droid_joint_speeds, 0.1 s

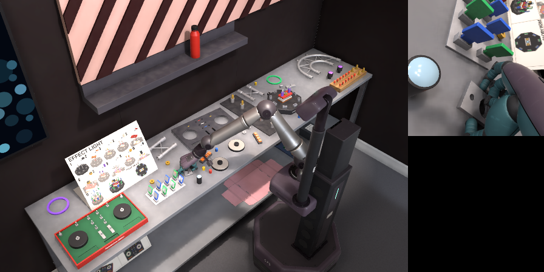R joints -29 41 20 86 -8 17 -29, 495 446 -3, 19 -6 -98, 31 95 0, 30, tips 16 16 107, 16 78 107, 6 44 74, -10 40 66, -22 39 60. Torso joints 444. Base. Camera -693 1327 1588, 57 -48 -67, -65 -76 -1

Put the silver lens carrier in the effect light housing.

[0.00, 0.00, 0.00, 0.00, 0.00, 0.00, 0.00, 0.76, 0.000, 0.000, 0.000, 0.000, 0.000, 0.000, 0.000, 0.000, 0.000, 0.000, 0.000, 0.000, 0.000, 0.000, 0.000, 0.000, 0.000, 0.000, 0.00]
